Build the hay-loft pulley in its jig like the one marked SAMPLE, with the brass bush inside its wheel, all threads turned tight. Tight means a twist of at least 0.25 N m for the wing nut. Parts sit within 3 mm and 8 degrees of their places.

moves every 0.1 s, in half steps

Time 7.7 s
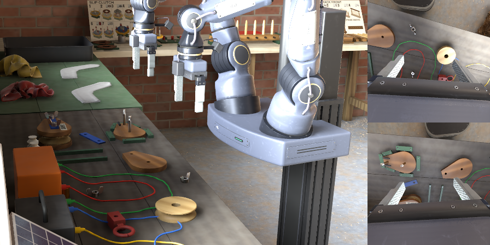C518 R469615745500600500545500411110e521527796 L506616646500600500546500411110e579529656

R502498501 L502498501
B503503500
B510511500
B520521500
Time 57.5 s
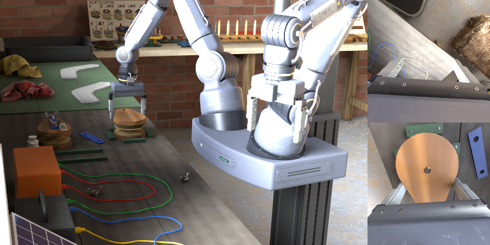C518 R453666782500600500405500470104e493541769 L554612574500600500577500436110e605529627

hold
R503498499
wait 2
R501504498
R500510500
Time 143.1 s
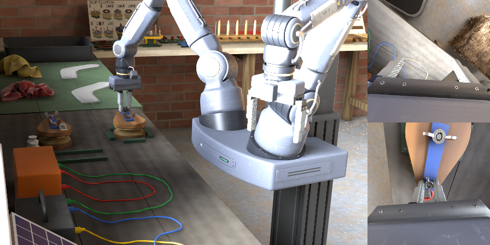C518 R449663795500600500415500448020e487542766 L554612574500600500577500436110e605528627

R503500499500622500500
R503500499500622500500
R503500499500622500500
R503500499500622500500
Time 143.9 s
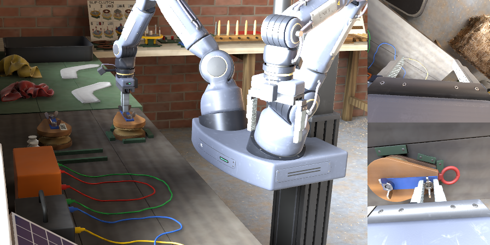C518 R449663795500600500480500598020e479543755 L554612574500600500577500436110e605529627

R503500499500620500500
R503500499500620500500
R502498501500612500538
R502498501500570500500
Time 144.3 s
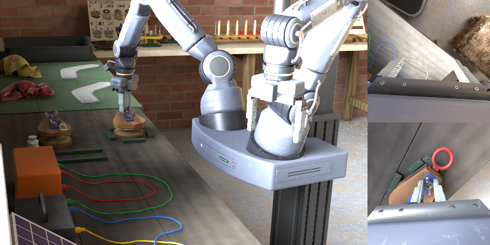C518 R449663795500600500558500581020e473546749 L553612574500600500577500436110e605529627

R502498501500526500500
hold
hold
hold
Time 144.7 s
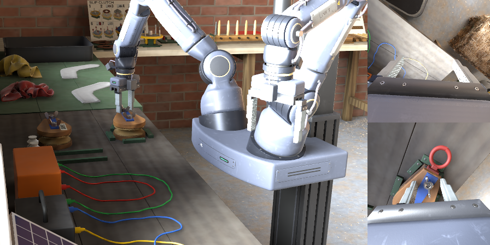C518 R449663795500600500563500578057e473546748 L554612574500600500577500436110e605529627

hold
hold
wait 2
R503500499500450500500
R503500499500400500500
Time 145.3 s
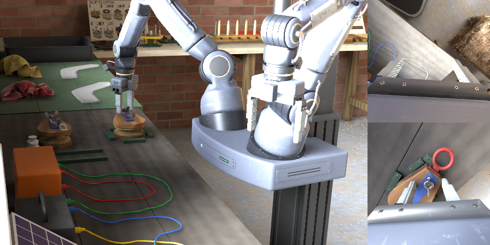C518 R449663795500600500541500591058e473546749 L554612574500600500577500436110e605529627

R502498501500382500500
R502498501500382500500
R500498500499380502500
R503498499500378500500
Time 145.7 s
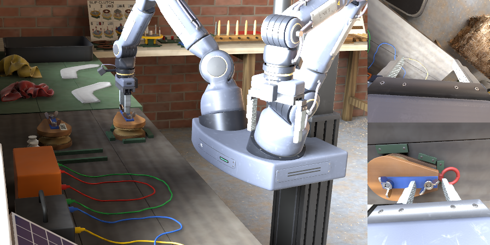C518 R449663795500600500454500589058e479544755 L554612574500600500577500436110e605529627

R502498501500380500500
R500500500500382500500
R500498500500380500500
R503498499500378500500
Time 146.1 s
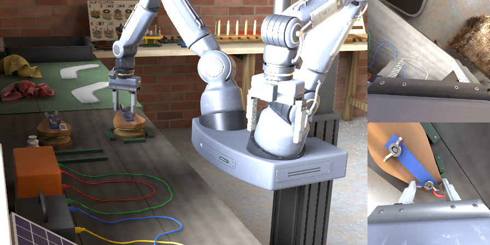C518 R449663795500600500402500521058e483543761 L554612574500600500577500436110e605529627

R503498499500378500500
R503500499500378500500
R500500500498380499500
R500498500498382499500
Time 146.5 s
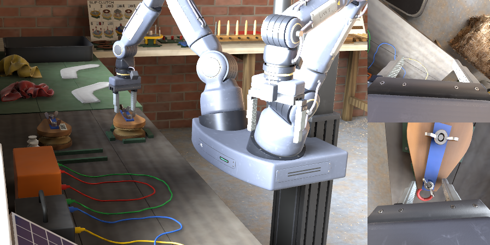C518 R449663795500600500423500436058e487542766 L554612574500600500577500436110e605529627

R502498501500378500500
R503498499500380500500
R503498499500380500500e520502524
R502500501500380500500
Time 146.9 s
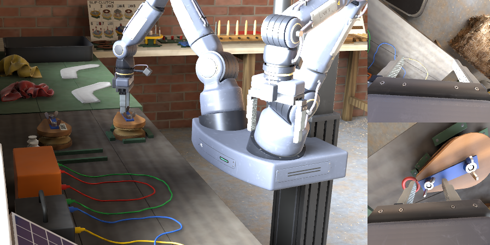C518 R449663795500600500503500400058e491543770 L554612574500600500577500436110e605529627

R502500501500380500500
R501500498500380500500
R501498498500378500500
R501498498500382500500
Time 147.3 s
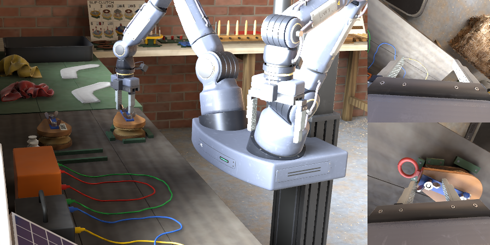C518 R449663795500600500579500439058e494543774 L554612574500600500577500436110e605529627

R502498501500380500500
R502500501500378500500
R500500500499382502500
R501498498500380500500
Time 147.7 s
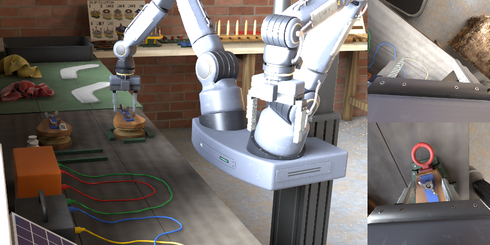C518 R449663795500600500597500524058e497545778 L554612574500600500577500436110e605529627

R503498499500380500500
R503498499500388500460
R502500501500428500460
R500500500500474500460
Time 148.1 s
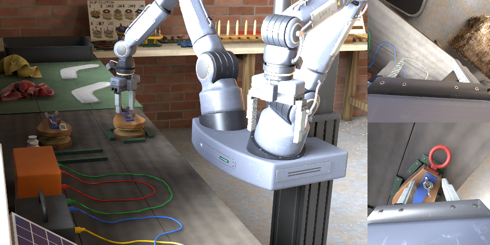C518 R450663795500600500562500578058e499546781 L554612574500600500577500436110e605529627

hold
hold
R503498499500502500460
R503498499500502500472
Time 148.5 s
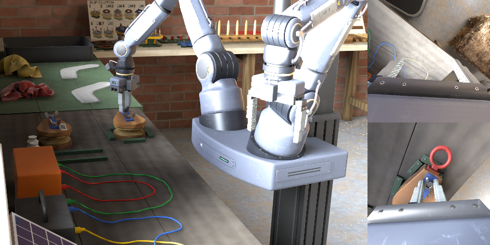C518 R449663795500600500562500578020e499546781 L554612574500600500577500436110e605529627

hold
R502498501500508500500
R503498499500548500500
R503498499500592500500
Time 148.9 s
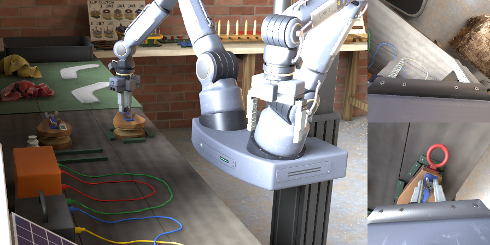C518 R449663795500600500579500561020e499546780 L554612574500600500577500436110e605529627

R503498499500614500500
R503498499500618500500
R502498501500614500500e491496488
R502498501500614500500
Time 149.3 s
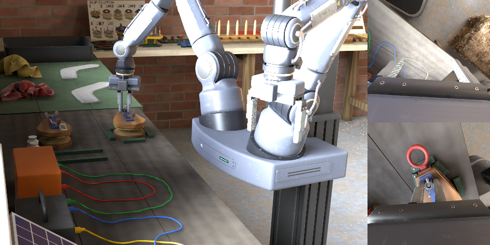C518 R449663795500600500598500480020e496544777 L554612574500600500577500436110e605529627

R502498501500616500500
R502498501500618500500
R503498499500618500500
R503498499500612500500
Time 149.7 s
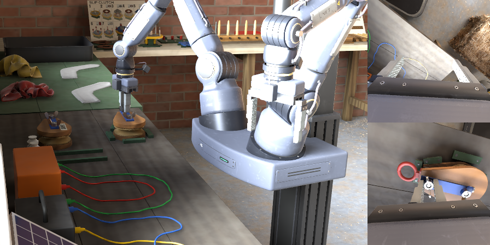C518 R449663795500600500548500413020e493543773 L554612574500600500577500436110e605529627

R503498499500604500500
R500498500500586500500
R500498500500580500500
R502498501500580500500
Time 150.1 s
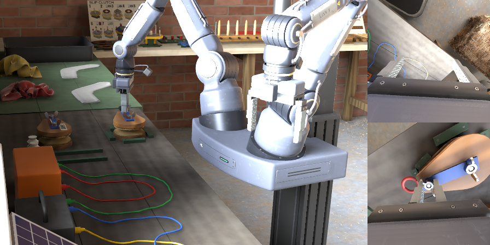C518 R449663795500600500486500401020e491543770 L554612574500600500577500436110e605529627

R502498501500580500500
R502498501500574500500
R502498501500548500500
R502498501500520500500
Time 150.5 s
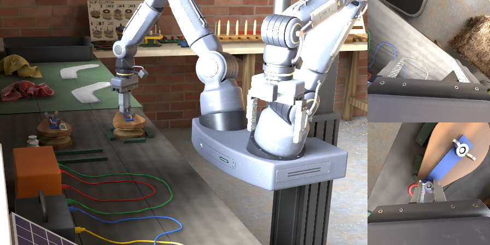C518 R449663795500600499449499414020e489543768 L554612574500600500577500436110e605529627

hold
hold
R502498501500508500538
hold
hold
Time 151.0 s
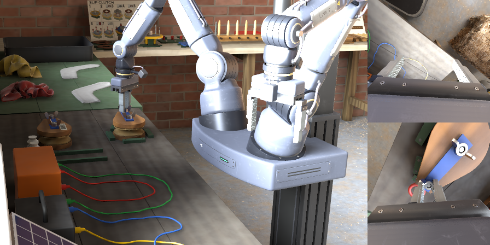C518 R449663795500600499448499414020e489543768 L554612574500600500577500436110e605529627

hold
hold
hold
hold
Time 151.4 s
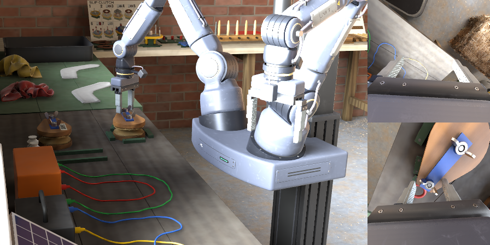C518 R449663795500600499446499416058e489543768 L554612574500600500577500436110e605529627

hold
R503492499
R503480499
R505458496
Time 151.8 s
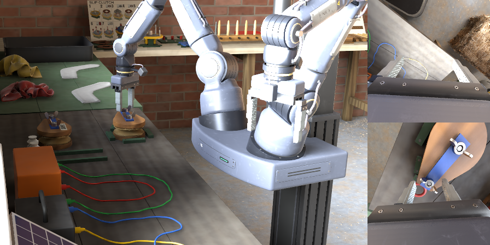C518 R450660795500600499446500416058e490542767 L554612574500600500577500436110e605529627

R510432492
R526414481
R545408464
R557414453
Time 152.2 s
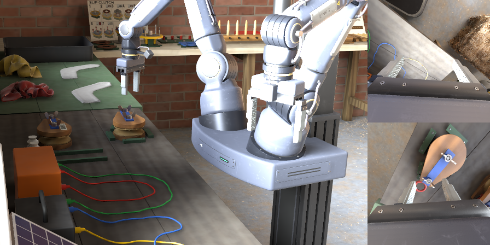C518 R456642789500600500446500416058e504532761 L554612574500600500577500436110e605529627

R556426454
R545442464
R531464477
R517480487
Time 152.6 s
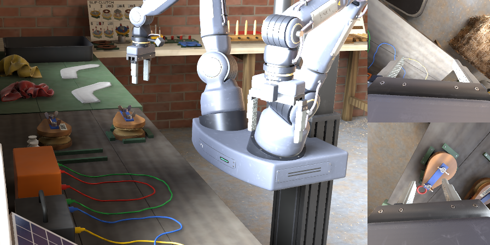C518 R465631783500600500446500416058e520526755 L554612574500600500577500436110e605529627

hold
hold
hold
hold
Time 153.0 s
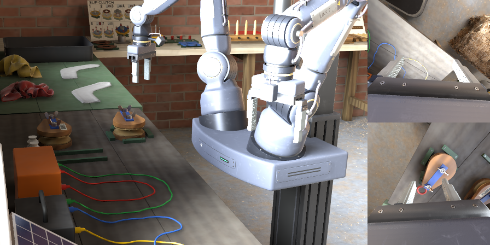C518 R465631782500600500446500416058e522526755 L554612574500600500577500436110e605529627

hold
R500500500
hold
hold
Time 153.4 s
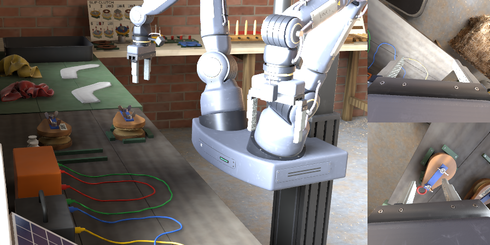C518 R465631782500600499446500416058e521526755 L554612574500600500577500436110e605529627

hold
hold
hold
hold
